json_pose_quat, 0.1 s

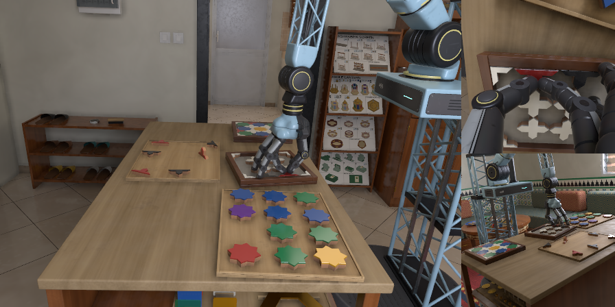R 503 136 46, 0 0 -100, 98 22 0, 0, tips 0 -12 175, 30 95 176, 0 9 177, -30 95 176. Base. Camera 680 1173 466, 0 -94 -34, -100 -2 4
{"arm": {"position": [0.503, 0.136, 0.046], "rotation": [0.001, -0.625, -0.781, 0.000], "gripper": 0.000, "thumb": [0.000, -0.012, 0.175], "index": [0.030, 0.095, 0.176], "middle": [0.000, 0.009, 0.177], "ring": [-0.030, 0.095, 0.176]}, "base": [0.000, 0.000, 0.000]}

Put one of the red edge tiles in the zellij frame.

{"arm": {"position": [0.503, 0.136, 0.045], "thumb": [0.000, -0.012, 0.174], "index": [0.030, 0.104, 0.172], "middle": [0.000, 0.007, 0.175], "ring": [-0.030, 0.104, 0.171]}}
